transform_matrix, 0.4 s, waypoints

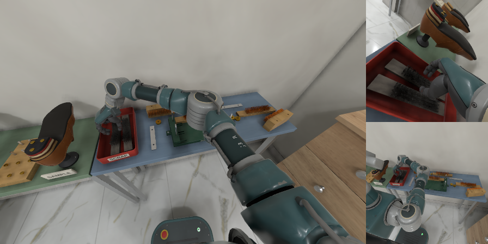R 517 276 847, 1 -3 -100, -20 98 -4, 36, tips 15 22 124, 24 72 125, 7 72 125, -10 40 64, -21 39 57. Base. Camera 132 -9 1299, 66 -7 -75, -11 -99 0
matrix: -0.980 -0.197 0.010 0.517 -0.197 0.980 -0.035 0.276 -0.003 -0.036 -0.999 0.847; gripper: 0.036; thumb: 0.015 0.022 0.124; index: 0.024 0.072 0.125; middle: 0.007 0.072 0.125; ring: -0.010 0.040 0.064; little: -0.021 0.039 0.057
base: 0.000 0.000 0.000

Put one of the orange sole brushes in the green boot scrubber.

matrix: -0.981 -0.193 0.009 0.518 -0.193 0.981 -0.035 0.275 -0.002 -0.036 -0.999 0.865; thumb: 0.015 0.021 0.124; ring: -0.010 0.040 0.065; little: -0.021 0.039 0.058
